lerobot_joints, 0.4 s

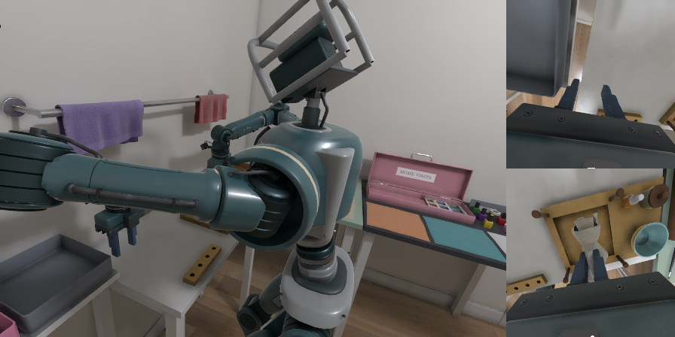R joints 106 55 -114 124 -95 81 -113, 386 -239 156, 7 -11 -99, 1 -99 11, 11. L joints 107 42 -124 109 -84 65 63, 429 186 117, 0 -1 -100, 0 -100 1, 42. Torso joints 393. Base. Camera -58 582 586, 32 -88 -36, -92 -38 10
{"right_j1.pos": 105.9, "right_j2.pos": 55.4, "right_j3.pos": -113.6, "right_j4.pos": 123.8, "right_j5.pos": -94.7, "right_j6.pos": 80.8, "right_j7.pos": -113.2, "right_grip.pos": 10, "left_j1.pos": 107.1, "left_j2.pos": 41.6, "left_j3.pos": -123.5, "left_j4.pos": 109.2, "left_j5.pos": -84.3, "left_j6.pos": 64.8, "left_j7.pos": 62.8, "left_grip.pos": 38, "t1.pos": 392.6, "forward.pos": 0.0, "left.pos": 0.0, "turn_left.pos": 0.0}

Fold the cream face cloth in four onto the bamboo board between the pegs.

{"right_j1.pos": 107.7, "right_j2.pos": 58.4, "right_j3.pos": -117.3, "right_j4.pos": 123.8, "right_j5.pos": -98.1, "right_j6.pos": 83.1, "right_j7.pos": -116.0, "right_grip.pos": 7, "left_j1.pos": 107.1, "left_j2.pos": 41.5, "left_j3.pos": -123.5, "left_j4.pos": 109.2, "left_j5.pos": -84.3, "left_j6.pos": 64.8, "left_j7.pos": 62.8, "left_grip.pos": 38, "t1.pos": 392.6, "forward.pos": -0.2, "left.pos": 0.0, "turn_left.pos": 0.0}
